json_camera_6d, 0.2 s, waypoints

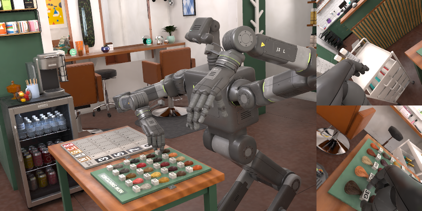R -1 184 1450, 8 96 25, 52 18 -83, 15, tips 15 25 124, 15 67 125, 6 44 74, -10 40 66, -21 39 59. L 133 34 929, 8 96 26, 84 -20 50, 96, tips 15 12 123, 21 -106 124, 4 -106 125, -13 -107 122, -28 -104 102. Base. Camera 1430, -8 -96 -26
{"right": {"position": [-0.001, 0.184, 1.450], "rotation": [0.848, -0.200, 0.490, 0.524, 0.176, -0.834], "gripper": 0.015, "thumb": [0.015, 0.025, 0.124], "index": [0.015, 0.067, 0.125], "middle": [0.006, 0.044, 0.074], "ring": [-0.010, 0.040, 0.066], "little": [-0.021, 0.039, 0.059]}, "left": {"position": [0.133, 0.034, 0.929], "rotation": [-0.532, -0.178, 0.828, 0.843, -0.204, 0.497], "gripper": 0.096, "thumb": [0.015, 0.012, 0.123], "index": [0.021, -0.106, 0.124], "middle": [0.004, -0.106, 0.125], "ring": [-0.013, -0.107, 0.122], "little": [-0.028, -0.104, 0.102]}, "base": [0.000, 0.000, 0.000]}

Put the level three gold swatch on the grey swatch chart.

{"right": {"position": [0.000, 0.189, 1.451], "rotation": [0.849, -0.199, 0.490, 0.523, 0.176, -0.834], "gripper": 0.011, "thumb": [0.015, 0.028, 0.125], "index": [0.015, 0.063, 0.125], "middle": [0.006, 0.044, 0.074], "ring": [-0.010, 0.040, 0.066], "little": [-0.021, 0.039, 0.059]}, "left": {"position": [0.133, 0.034, 0.929], "rotation": [-0.532, -0.178, 0.828, 0.843, -0.205, 0.497], "gripper": 0.096, "thumb": [0.015, 0.012, 0.123], "index": [0.021, -0.106, 0.124], "middle": [0.004, -0.106, 0.125], "ring": [-0.013, -0.107, 0.122], "little": [-0.028, -0.104, 0.102]}, "base": [0.000, 0.000, 0.000]}
